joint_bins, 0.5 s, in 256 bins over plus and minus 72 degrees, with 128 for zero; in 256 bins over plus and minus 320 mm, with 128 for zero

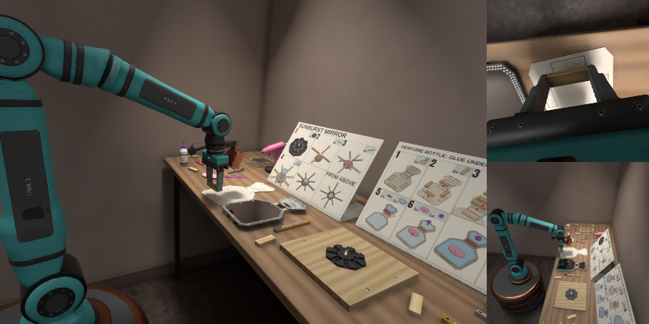R joints -1 -6 119 0 66 3, 568 11 54, 1 0 -100, 3 100 0, 59. Base. Camera 68 -783 408, 60 76 -27, 79 -61 6

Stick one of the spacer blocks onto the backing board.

128 130 132 128 122 128 114 128 128 128
